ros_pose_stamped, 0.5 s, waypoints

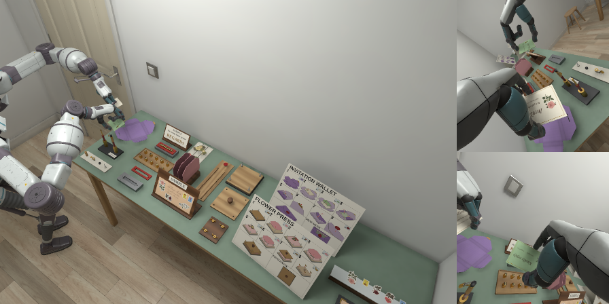R 662 -230 313, 33 0 -94, 93 14 33, 43, tips 21 14 153, 21 101 155, 8 54 88. L 683 24 245, 21 -2 -98, -26 96 -8, 58, tips 21 -4 153, 21 -111 154, 9 -54 88. Base. Camera 576 -1624 1466, 34 59 -73, 89 -46 4
right_pose: {position: {x: 0.6624, y: -0.2303, z: 0.3128}, orientation: {x: 0.648, y: 0.743, z: 0.110, w: 0.128}}
right_gripper: {position: 0.0433}
right_thumb: {thumb_x: 0.0214, thumb_y: 0.0141, thumb_z: 0.1530}
right_index: {index_x: 0.0210, index_y: 0.1014, index_z: 0.1545}
right_middle: {middle_x: 0.0085, middle_y: 0.0542, middle_z: 0.0883}
left_pose: {position: {x: 0.6831, y: 0.0242, z: 0.2449}, orientation: {x: -0.137, y: 0.985, z: -0.026, w: 0.105}}
left_gripper: {position: 0.0583}
left_thumb: {thumb_x: 0.0213, thumb_y: -0.0039, thumb_z: 0.1533}
left_index: {index_x: 0.0212, index_y: -0.1107, index_z: 0.1545}
left_middle: {middle_x: 0.0085, middle_y: -0.0544, middle_z: 0.0882}
base: {forward: 0.0000, left: 0.0000, turn_left: 0.000}

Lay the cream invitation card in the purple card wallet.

right_pose: {position: {x: 0.6624, y: -0.2305, z: 0.3124}, orientation: {x: 0.648, y: 0.743, z: 0.110, w: 0.128}}
right_gripper: {position: 0.0397}
right_thumb: {thumb_x: 0.0216, thumb_y: 0.0166, thumb_z: 0.1530}
right_index: {index_x: 0.0212, index_y: 0.0988, index_z: 0.1545}
right_middle: {middle_x: 0.0084, middle_y: 0.0542, middle_z: 0.0882}
left_pose: {position: {x: 0.7122, y: -0.0281, z: 0.1943}, orientation: {x: 0.141, y: 0.984, z: -0.006, w: 0.108}}
left_gripper: {position: 0.0437}
left_thumb: {thumb_x: 0.0215, thumb_y: -0.0069, thumb_z: 0.1534}
left_index: {index_x: 0.0213, index_y: -0.1078, index_z: 0.1547}
left_middle: {middle_x: 0.0085, middle_y: -0.0543, middle_z: 0.0886}
base: {forward: 0.0001, left: -0.0003, turn_left: 0.000}
